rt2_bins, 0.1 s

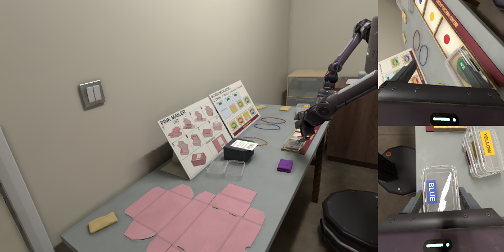R 266 -355 33, 20 46 -86, 97 -23 11, 78. L 442 201 92, 27 -74 -61, -20 58 -79, 109. Base. Camera 504 1421 605, 38 -85 -36, -92 -37 -11

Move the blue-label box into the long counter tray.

0 129 128 128 128 128 128 98 128 128 133 128 128 128 0 128 128 128
